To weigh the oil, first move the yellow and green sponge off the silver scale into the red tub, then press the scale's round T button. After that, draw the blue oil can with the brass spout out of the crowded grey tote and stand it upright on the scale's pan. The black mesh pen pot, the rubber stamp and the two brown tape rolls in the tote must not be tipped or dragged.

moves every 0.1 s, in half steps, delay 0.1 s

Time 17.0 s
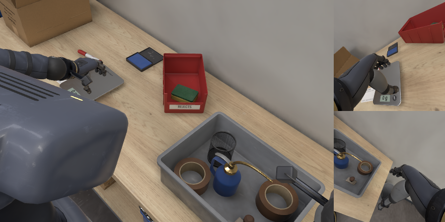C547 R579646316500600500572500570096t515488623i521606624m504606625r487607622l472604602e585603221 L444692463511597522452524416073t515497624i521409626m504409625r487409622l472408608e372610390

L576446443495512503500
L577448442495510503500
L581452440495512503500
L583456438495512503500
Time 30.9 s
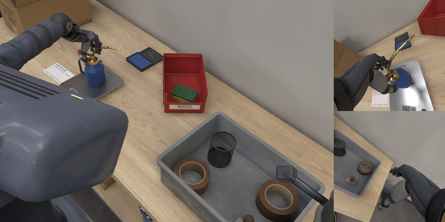C547 R579646316500600500572500570096t515488623i521606624m504606625r487607622l472604602e585603221 L432688497500600500458500409063t515492624i521415626m504415626r487414622l473412609e392632402

L500402500
L499398492
L499402479
L499416463
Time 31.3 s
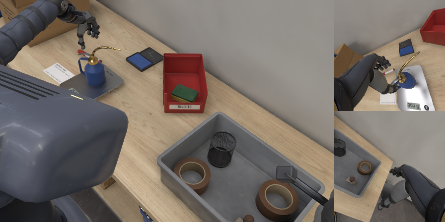C547 R579646316500600500572500570096t515488623i521606624m504606625r487607622l472604602e585603221 L432669496500600500458500409063t515492624i521415626m504415626r487414622l473412609e390626402

L500434449
L499452440
L499466440
L501476447
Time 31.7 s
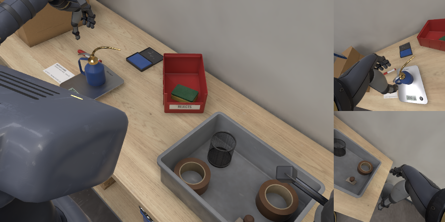C547 R579646316500600500572500570096t515488623i521606624m504606625r487607622l472604602e585603221 L432654487500600501458500409063t515492624i521415626m504415626r487414622l473412609e381618397

L502482456
L501488470
L500494487498500499500
hold
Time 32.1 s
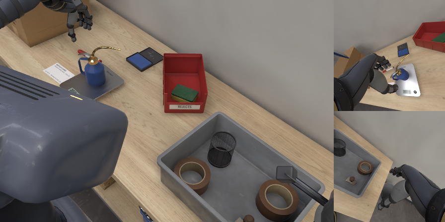C547 R579646316500600500572500570096t515488623i521606624m504606625r487607622l472604602e585603221 L432650477500600501458500409063t515492624i521415626m504415626r487414622l473412609e374610391

hold
hold
hold
hold
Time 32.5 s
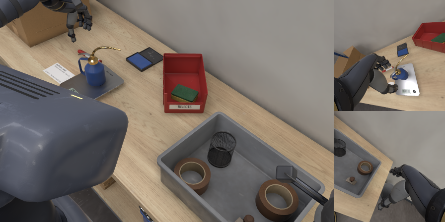C547 R579646316500600500572500570096t515488623i521606624m504606625r487607622l472604602e585603221 L432650477500600500458500409063t515492624i521415626m504415626r487414622l473412609e374610391

hold
hold
hold
hold
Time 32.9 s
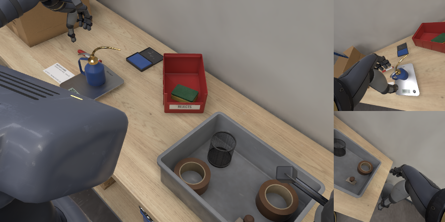C547 R579646316500600500572500570096t515488623i521606624m504606625r487607622l472604602e585603221 L432650477500600500458500409063t515492624i521415626m504415626r487414622l473412609e374610391

hold
hold
hold
hold
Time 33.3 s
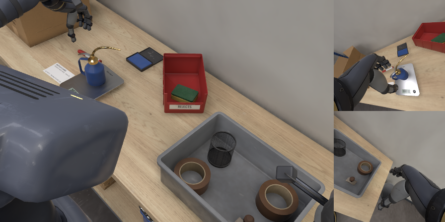C547 R579646316500600500572500570096t515488623i521606624m504606625r487607622l472604602e585603221 L432650477500600500458500409063t515492624i521415626m504415626r487414622l473412609e374610391

done
